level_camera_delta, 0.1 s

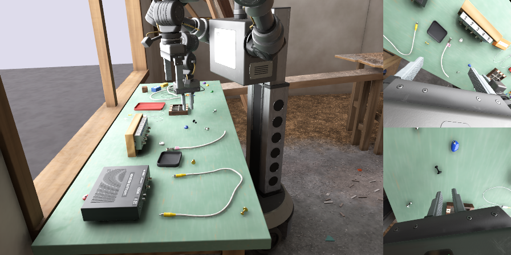R -37 433 1255, 0 100 1, -95 1 -31, 24. L -70 233 956, 0 100 0, -36 0 93, 110. Base. Camera 1294, -2 39 92, 100 5 0

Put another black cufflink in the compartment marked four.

R517502471500481500500 L499500501 B500500500
